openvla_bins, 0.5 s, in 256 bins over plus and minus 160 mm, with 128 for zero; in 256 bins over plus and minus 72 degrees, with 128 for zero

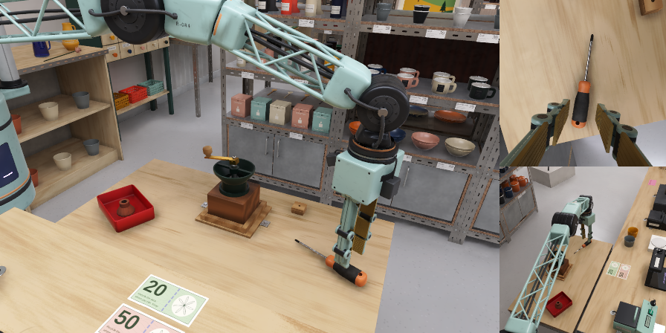R 225 183 786, -2 87 49, 73 -32 61, 50. Base. Camera 1417, 2 -87 -49

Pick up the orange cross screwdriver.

128 140 132 129 129 129 73 128 128 128
